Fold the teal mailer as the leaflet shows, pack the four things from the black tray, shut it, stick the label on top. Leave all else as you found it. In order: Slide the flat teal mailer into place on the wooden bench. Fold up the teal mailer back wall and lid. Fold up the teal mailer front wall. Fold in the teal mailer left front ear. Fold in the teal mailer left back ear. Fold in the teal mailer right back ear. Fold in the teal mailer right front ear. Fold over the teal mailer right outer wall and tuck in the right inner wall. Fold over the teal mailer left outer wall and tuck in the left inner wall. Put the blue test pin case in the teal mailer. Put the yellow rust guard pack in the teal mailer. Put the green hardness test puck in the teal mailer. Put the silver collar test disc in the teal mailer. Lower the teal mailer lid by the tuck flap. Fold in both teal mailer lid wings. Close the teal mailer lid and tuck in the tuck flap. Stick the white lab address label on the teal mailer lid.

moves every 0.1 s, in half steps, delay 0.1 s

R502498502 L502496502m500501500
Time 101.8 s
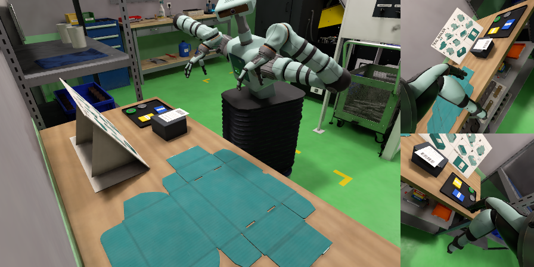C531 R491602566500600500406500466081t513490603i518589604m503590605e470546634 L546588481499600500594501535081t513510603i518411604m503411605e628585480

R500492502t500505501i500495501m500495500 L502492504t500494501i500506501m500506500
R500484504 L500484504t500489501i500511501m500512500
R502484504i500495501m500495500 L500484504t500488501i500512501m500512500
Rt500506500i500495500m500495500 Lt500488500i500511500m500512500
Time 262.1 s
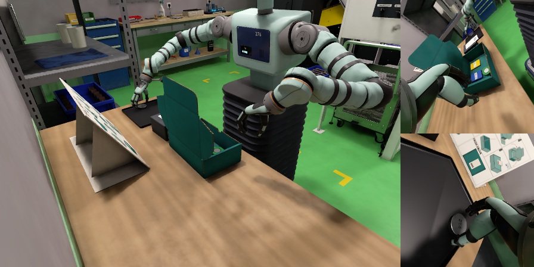C531 R417634550489599507442500418064t513501605i518578606m503577606e470570627 L536599413492600505585509448030t512482604i518440605m503440605e624575421

Rt500503500i500497500m500495500
Rt500503500i500497500m500495500
Rt500503500i500497500m500495500
Rt500503500i500497500m500495500
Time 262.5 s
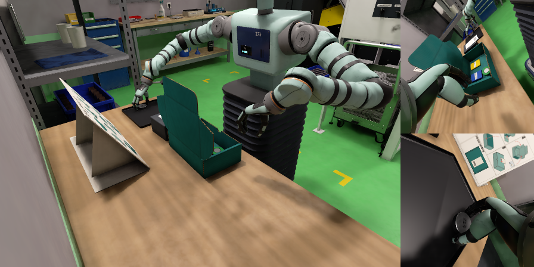C531 R417636550488599508442499418056t513505605i518575606m503571606e470572627 L536599413492600505585509448030t512482604i518440605m503440605e624575421

Rt500503500i500497500m500495500
Rt500503500i500496500m500495500
Rt500504500m500499500
Ri500496500
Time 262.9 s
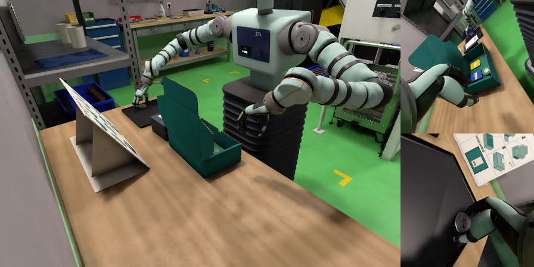C531 R417636550488599508442499418048t513508605i518572606m503566606e470572627 L536599413492600505585509448030t512482604i518440605m503440605e624575421

Rt500499500i500496500
Ri500496500
Ri500495500
Ri500495500
Ri500498500
Rt500508499i500496499m500496499
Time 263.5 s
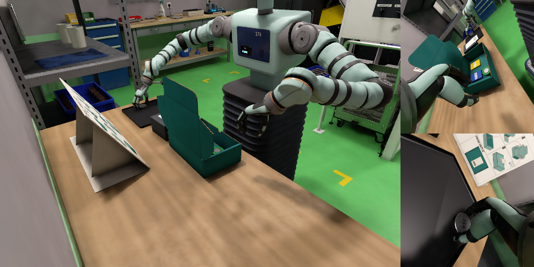C531 R417636550488599507442499418046t513507605i517566606m503566606e470572627 L536599413492600505585509448030t512482604i518440605m503440605e624575421

Rt501516498i500491498m500494498
R500496502t501521497i500487497m500493498
Ri500487498
Rt501521496i500485497m500491498
hold
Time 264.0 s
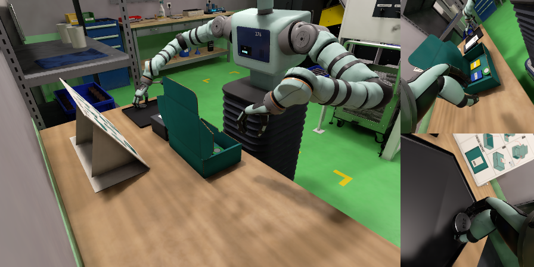C531 R416636550488599508442500418041t512510604i518565605m503564605e470572627 L536599413492600505585509448030t512482604i518440605m503440605e624575421

hold
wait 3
R502494502
hold
hold
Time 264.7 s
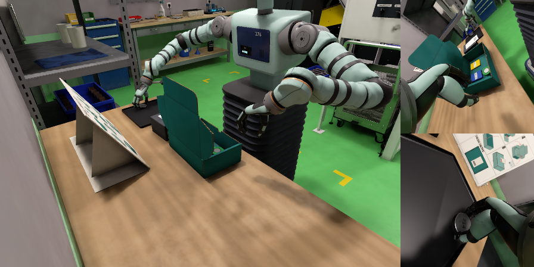C531 R417636550488599508442500418041t512510604i519564605m503563605e470572627 L536599413492600505585509448030t512482604i518440605m503440605e624575421

hold
R511450489500496500500
R524406476500490500500
R544402454500484500500
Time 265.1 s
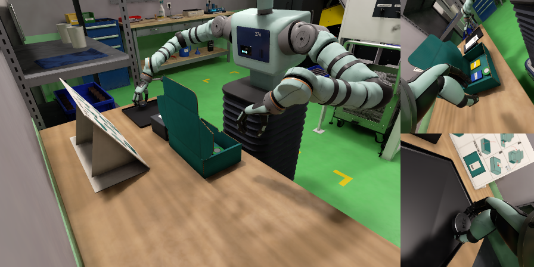C531 R418629548488599507444499417041t512510604i519564605m503563605e469569628 L536599413492600505585509448030t512482604i518440605m503440605e624575421

R562416432500478500500
R573444417500474500500
R582470406500472498500
R587484401500474498500
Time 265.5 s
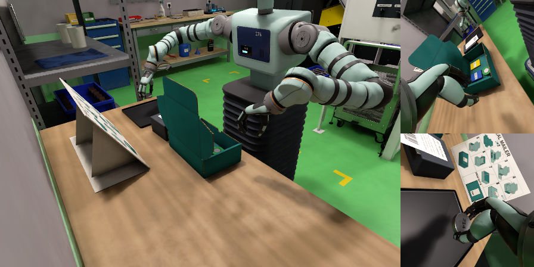C531 R432615532487599505459500409041t512510604i519564605m503563605e465564624 L536599413492600505585509448030t512482604i518440605m503440605e624575421

R589490401500474500500
R589490401500474500500t503521496i498486497m501493498
R589490401500476500500
R589492401498476500500
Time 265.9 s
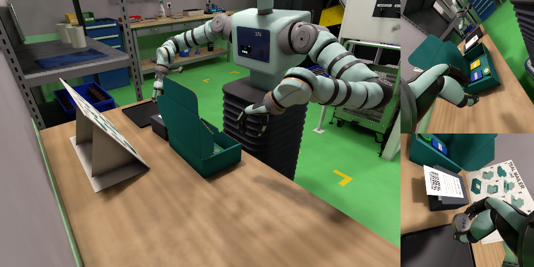C531 R451613510486599504478500402041t513510604i518564605m503563605e459573607 L536599413492600505585509448030t512482604i518440605m503440605e624575421

R589492401498474498500e496538394
R589492401500474498500
R587492401498474500500t500521496
R585494400498472500500
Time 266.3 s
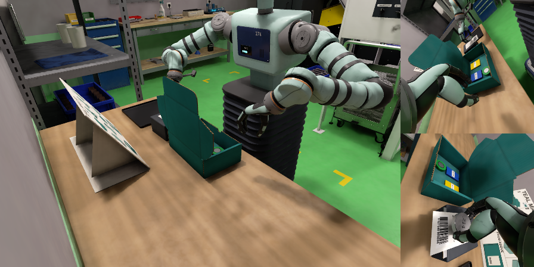C531 R471613487486599501497501400041t514510604i517564605m503563605e458580583 L536599413492600505585509448030t512482604i518440605m503440605e624575421

R583496402498470500500
R580502408498472500500
R573514419498476498500
R559540446498484498500
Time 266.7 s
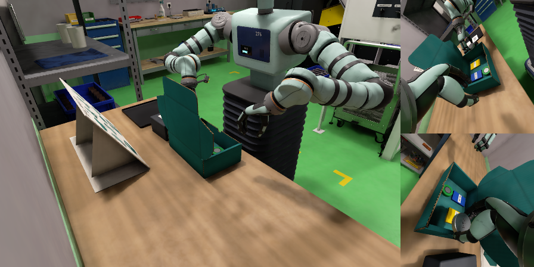C531 R490614465486599498519501402041t513510604i517564605m503563605e463582558 L536599413492600505585509448030t512482604i518440605m503440605e624575421

R546564474498490500500
R531576493
R518574504
R509558505
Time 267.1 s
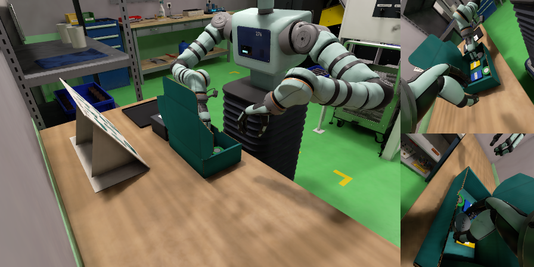C531 R499628459486599497526501403041t513510604i517564605m503563605e471589550 L536599413492600505585509448030t512482604i518440605m503440605e624575421

R502538504
R498518504
hold
hold
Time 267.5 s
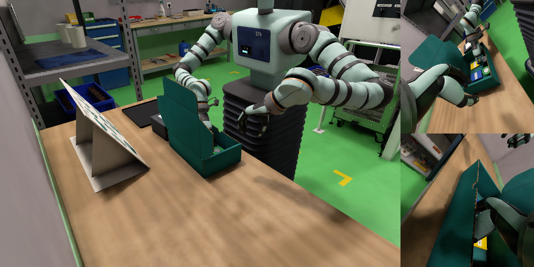C531 R500636459486599497525500403041t513510604i517564605m503563605e474594552 L536599413492600505585509448030t512482604i518440605m503440605e624575421

Rt500521496
hold
hold
hold
R500496504
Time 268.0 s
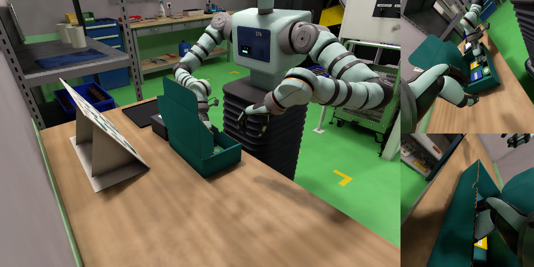C531 R500636459486599497525500403041t513510604i517564605m503563605e474594552 L536599413492600505585509448030t512482604i518440605m503440605e624575421

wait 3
Rt500511499i500493499m501496499
Rt501500500i500499500m500499500
Rt500499500i500501500m500501500
Rt500499500i500502500m500502500
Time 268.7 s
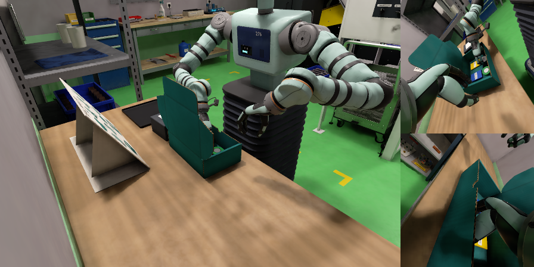C531 R499636459486599497525500403043t513508604i518565605m503564605e474594552 L536599413492600505585509448030t512482604i518440605m503440605e624575421

Rt500499500i500502500m500503500
Rt500498500i500503500m500503500
Rt500495500i500506500m500507500
Rt500497500i500506500
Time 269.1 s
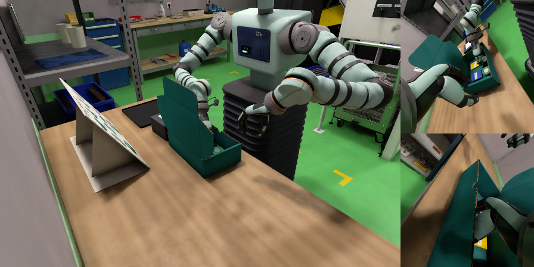C531 R500636459486599497525500403048t513506604i518568605m503567605e474594552 L536599413492600505585509448030t512482604i518440605m503440605e624575421

Rt500499500m500505500
Rt500501500
R500492502
R500482504
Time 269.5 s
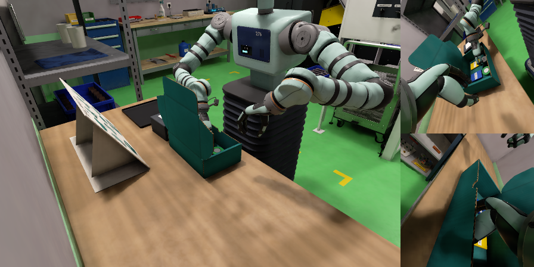C531 R500636459486599497525500403056t513505604i518573605m503573605e474594552 L536599413492600505585509448030t512482604i518440605m503440605e624575421

R494452503
R482410500
R473386509498494496500
R468384527495486488500
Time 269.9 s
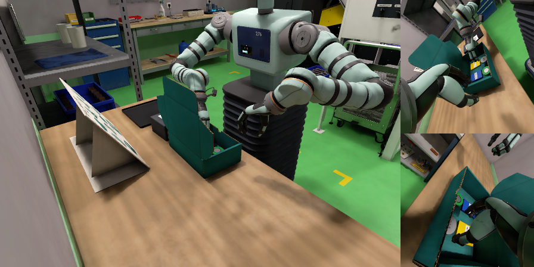C531 R497622459487599496526500403055t513505604i518573605m503573605e470589551 L536599413492600505585509448030t512482604i518440605m503440605e624575421

R466390549490474483500e454458550 L498496504498502500500
R466400569486462479500e458472570 L497494506496506500500
R468418569487452485500e468474563 L491486509492518505500
R468440549490448503500e479470534 L481476514485536509500
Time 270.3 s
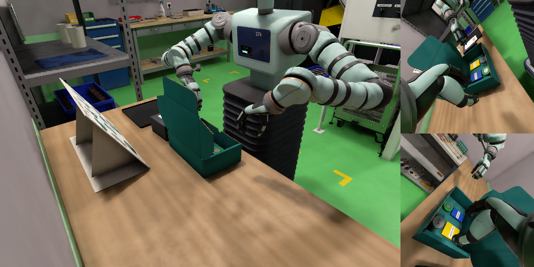C531 R490600471501599486547488412055t513505604i518573605m503573605e460579562 L535599413492600503583509444030t512482604i518440605m503440605e624575421

R469456533492446519500e485468509 L475470516477550512500
R468464525492446527500e488468497 L472468519473558513500
R468466521493446531500e489468493 L468466519471562515500
R468468521493446533500 L468464521469562515500
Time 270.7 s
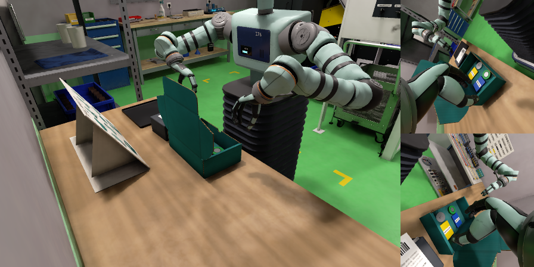C531 R483590477493597478579492439055t513505604i518573605m503573605e456573567 L529593416481598490554502416030t512482604i518440605m503440605e615574418

R468468523491446535500 L468464521471562515500
R468468525491446535500 L468464521471562515500
R466468523493446533500 L468464519471562515500
R466468523493446533500 L470466519471562515500
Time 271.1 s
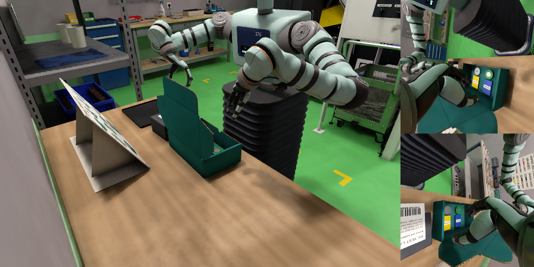C531 R475584481479592466596513477055t513505604i518573605m503573605e454565566 L521585420463591482509484402030t512482604i518440605m503440605e603571415

R468470523491446533500 L470466519471560515500
R468470521491448533500 L467466517471560515500e444486499
R466470523493448533500 L467464517471562515500e444486501
R466468523493448533500 L469466517471562515500
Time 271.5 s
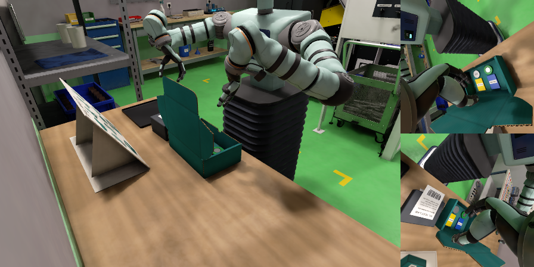C531 R467577485475583450592537515055t513505604i518573605m503573605e452559567 L513578423445582485466461414030t512482604i518440605m503440605e591567413

R466470523491446533500 L469466517471562515500e460468498
R466470521491446535500 L467464517471562515500e468454497
R473474517494460527500 L477472512477546512500e478462498
R489486509497482512500 L491486507489520507500
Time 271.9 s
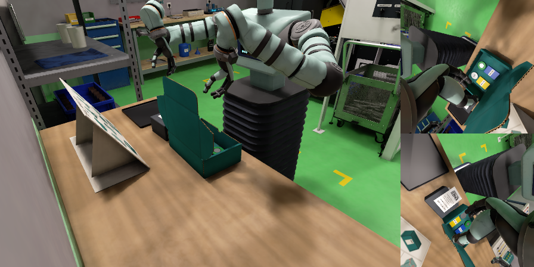C531 R459570489479573435566560545055t513505604i518573605m503573605e451555569 L505571427432573497438441448030t512482604i518440605m503440605e583560413

L500496502498504502500
hold
hold
hold
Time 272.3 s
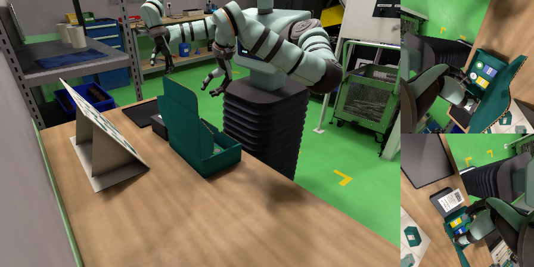C531 R458570489480572433563562548055t513505604i518573605m503573605e451554570 L505570427431572499437438453030t512482604i518440605m503440605e582558413

B500501500
B500510498
B499524495
B498538492
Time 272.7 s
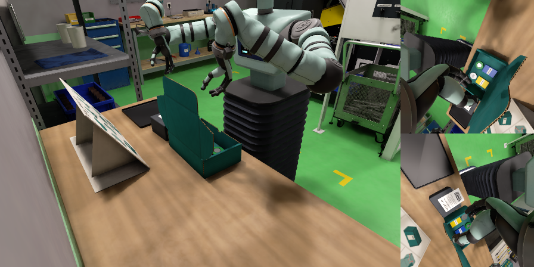C531 R459570489480571433563562547055t513505604i518573605m503573605e452554569 L505570427431572498437438453030t512482604i518440605m503440605e583558411

B498545490
B498545490
B498537492
R493500513 B499522495
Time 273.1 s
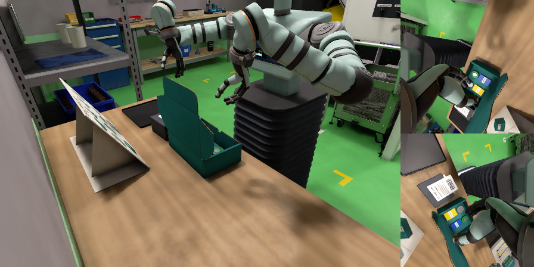C531 R472569475477572435564562546055t513505604i518573605m503573605e464554558 L516570411430572501436438454030t512482604i518440605m503440605e591558397

hold
hold
hold
hold
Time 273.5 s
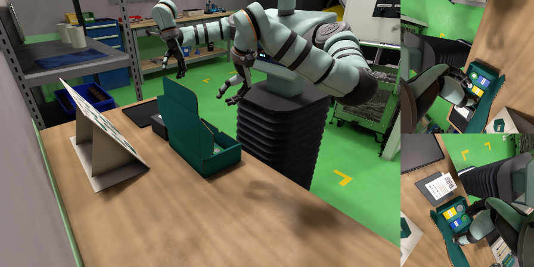C531 R471570475477572434565562545055t513505604i518573605m503573605e468555556 L515570411431572501435438455030t512482604i518440605m503440605e592558393

hold
hold
hold
hold
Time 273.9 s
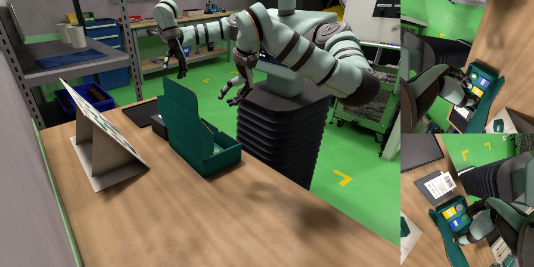C531 R473570473477572434564562545055t513505604i518573605m503573605e468554555 L517570409430572501435438455030t512482604i518440605m503440605e593558393

hold
hold
R465492465511500485500t500506500i500494500m500495500 L458492478511500485500
R435488432520502474500t500511500i500489500m500489500 L418488459520502474500e400432525
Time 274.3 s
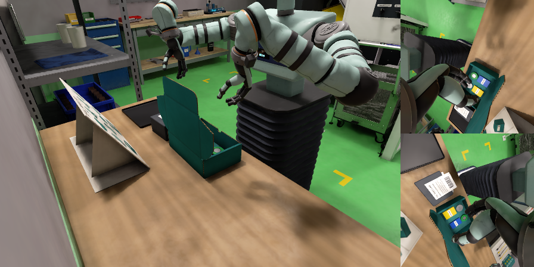C531 R471570473478573435566560546055t513505604i518573605m503573605e468554555 L515570410432573502434440454030t512482604i518440605m503440605e593558393

R453492428514502479500t500508500i500492500m500491500 L418492480514500479500
R490496441507500489500t500509500i500495500m500498500 L441494514505498489500
R520494456t499500500m500499500 L463490538
R535492463t500503500i500497500m500496500 L476490546
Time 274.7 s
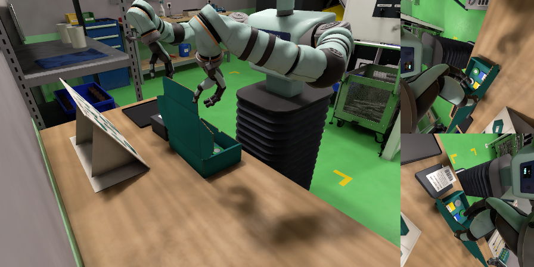C531 R464569458490582443574545551036t513516604i518563605m503565605e472546536 L499569408443582510426455449030t512482604i518440605m503440605e574547399

R535492463t501508498i500494499m500496499 L478494546
R529496463t502522495i499486497m501492498 L475498538500500500500
R516500476t500501500i500499500m500499500 L482498524
Ri500504501
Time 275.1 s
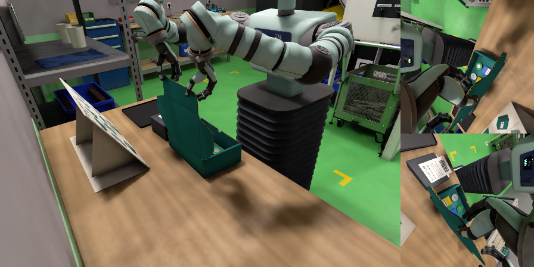C531 R471569450489581443573546551016t514528602i517554604m504559604e476545528 L494569416443582510426455450030t512482604i518440605m503440605e568547402

Rt499490502
hold
hold
hold
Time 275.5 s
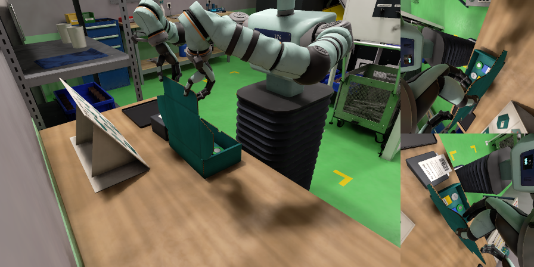C531 R471569450489581443573546551029t513519604i518560605m503560605e476545527 L493569417443582510427455450030t512482604i518440605m503440605e567547403

R502498502
hold
hold
hold
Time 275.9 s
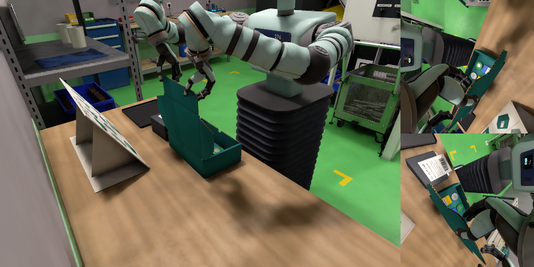C531 R471569450489581443573546551029t513519604i518560605m503560605e476545527 L493569417443582510427455450030t512482604i518440605m503440605e567547403

Rt500502500i500498500m500498500 Lt500498500i499502500m500503500
Rt500504500i500496500m500496500 L502498502t500496500i499504500m500505500
Rt500504500i500496500m500496500 L502498502
Rt500504500i500496500m500496500 Lt500496500i500504500m500505500
Rt500503500i500496500m500496500 Lt500497500i500504500m500505500
Rt500503500i500495500m500496500 Lt500497500i500504500m500505500
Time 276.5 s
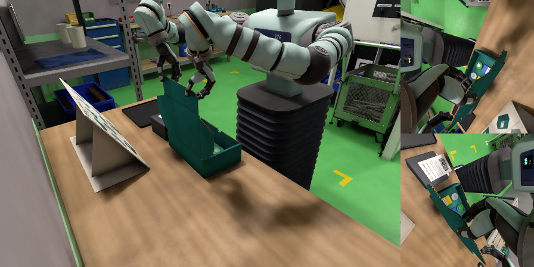C531 R471569450489581443573546551021t513523604i517556605m503556605e476545527 L493569417443582510427455450021t513478604i517444605m503445605e567547403

Rt500503500i500495500m500496500 Lt500497500i500504500m500505500
R504498504t500503500i500495500m500496500 L504498504t500497500i500504500m500505500
Rt500503500i500495500m500496500 Lt500497500i500504500m500505500
Rt500504500i500495500m500495500 Lt500496500i500504500m500505500
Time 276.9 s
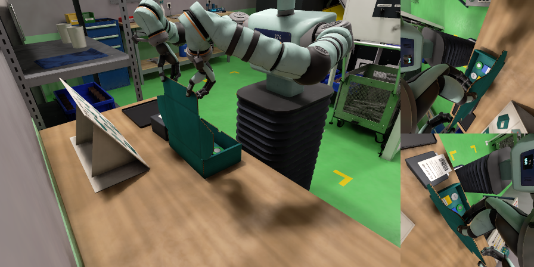C531 R471569450489581443573546551012t513526604i517550605m503551605e476546527 L493569417443582510427455450012t513475604i517449605m503451605e568547403

R500496502i500495500m500495500 Lt500496500i500504500m500505500
Rt500504500i500495500m500495500 L500496502t500496500i500505500m500504500
Rt500504500i500499500m500495500 Lt500496500i500505500m500503500
Rt500504498i500495498m500499499 Lt499500500m500501500
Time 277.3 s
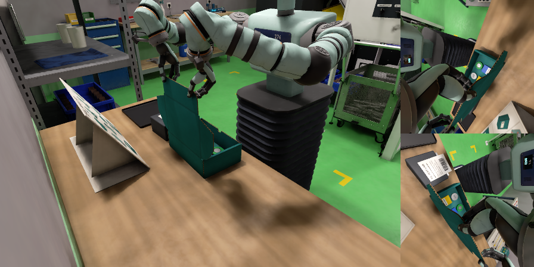C531 R471569450489581443573546551004t513529604i518546606m503546605e476545527 L493569417443582510427455450004t513471604i517453605m503456606e568547403

Rt501513495i499490495m501498498 Lt501491497i500505498m501504498
Rt502521491i499484493m501496497 Lt502482493i499510495m501507496
Rt502522490i499484492m500495497 Lt503476489i499514492m501509495
Lt502478490
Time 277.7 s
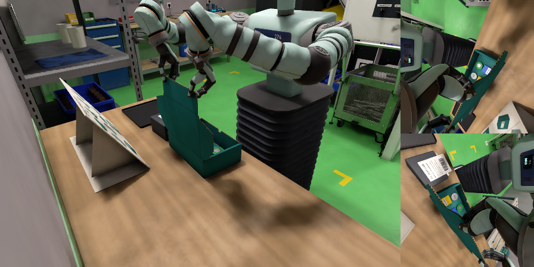C531 R471569450489581443573546551000t513531604i516544605m504543604e476545527 L493569417443582510426455450000t513469604i517456605m504457606e567547403

Ri502484493 Lm500510495
Rm501495498 Li500512494
hold
R504496504498500502500 L504498504498500504500
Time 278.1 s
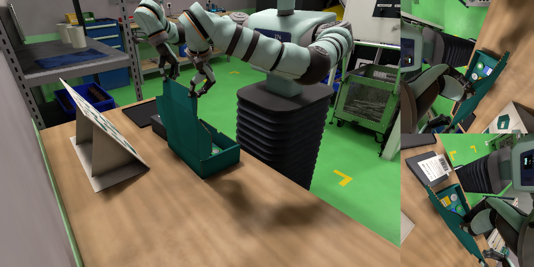C531 R471569450489581443573546551000t513532603i516544605m503543604e476545527 L493569417443582510426455450000t514468604i516457604m505457606e567547403

R511498509491500513500 L511498509491500513500
R515500513484500524500 L515500513484500522500
R517502514480500526500 L517502512481498528500
R515506513480500526500 L515506513481500528500
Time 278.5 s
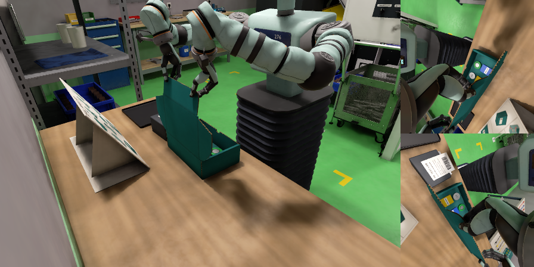C531 R472569451481576438568555548000t513532603i516544605m504543604e474549531 L495569418436577505431445453000t513468604i515457604m505457606e571551401

R511508509481500528500 L511508509482500528500
R509510507481500528500 L509510507482500528500
R509512507482500526500e503548516 L509512505481500528500m500511494e520560504
R509514505482500528500 L509516505481500528500e519566510
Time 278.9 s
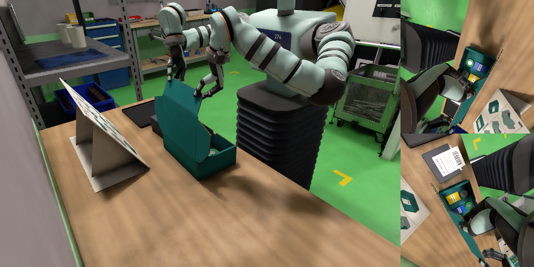C531 R474571452467561428555575538000t513532603i516544605m504543604e472557538 L497571419421561495445426462000t513468604i515457604m505457606e578561399

R507520505481500528500 L507522505482500528500
R506526503480500526500 L505526506482500528500m502507495
R504530502482500528500 L503530506480498526500
R502532502482500528500 L502532504480500526500
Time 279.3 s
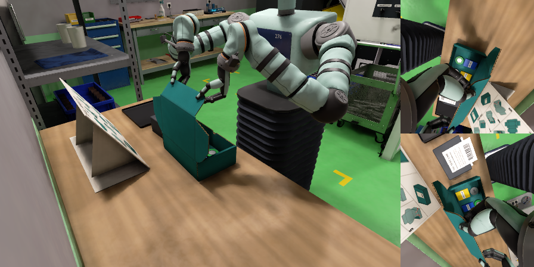C531 R476574453456541420538589526000t513532603i516542605m504542604e474568542 L498574420410541488463411474000t512469604i515458603m502459605e583575401

R502536502480500526500 L502536504482500528500
R502540500481500528500 L500542504482500528500e533588549
R500540500482500528500t502520492i500486493m500494496 L500544502482500526500e537584553
R500538500482500526500 L500542502482500524500e541570548
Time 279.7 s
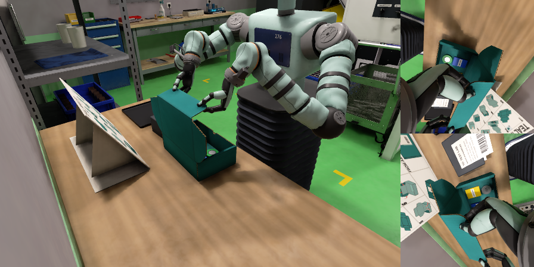C531 R476581453450519416518598512000t512533603i516542605m504543604e478582547 L498581420403519483483402488000t512468603i515458603m501458605e590593409

R500524500489500515500 L500526502489500515500t503478491i502510496m503509495e527542530
R500508500496500504500t503518492i498487494m500491495
L498504502500500500500
Lt503480491i497507497m501512493
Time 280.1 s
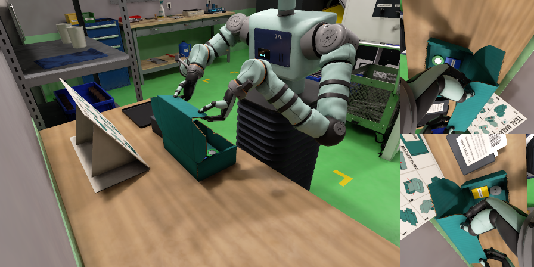C531 R476586453448506415506600503000t512534603i518542605m503545605e482590551 L498586420402506481495400496000t511467603i520458604m503456606e596602415

hold
Rt503514495i500489495m502493496 Lt502484494i497505498m500510495
R504496500t501505499i500496499m501498499 L500500502t501495498i500502499m501504498
R504494502t500499500i500501500m500501500 L502498504t501501500i503500500m502500500
